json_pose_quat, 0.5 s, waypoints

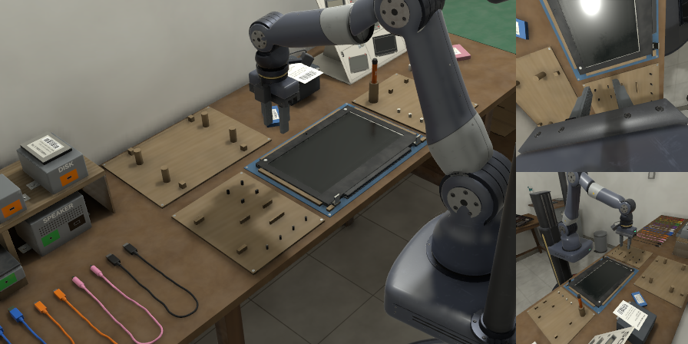R 536 -14 962, 0 0 -100, -99 15 0, 40. Camera -263 1010 1816, 51 -61 -60, -80 -60 -7
{"arm": {"position": [0.536, -0.014, 0.962], "rotation": [0.001, -0.650, 0.760, -0.001], "gripper": 0.040}}

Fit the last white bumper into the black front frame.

{"done": true}
